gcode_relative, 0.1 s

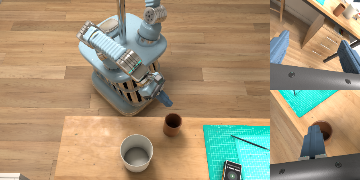R 623 -345 192, 74 21 -65, 27 -96 0, 0. L 344 284 203, 66 -67 -33, -56 -74 38, 94. Camera 871 -760 1043, -38 37 -85, 70 72 0

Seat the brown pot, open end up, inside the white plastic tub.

T1 G91 G1 X6.2 Y7.6 Z-13.4 A-0.5 B2.4 C-1.8 S40.0
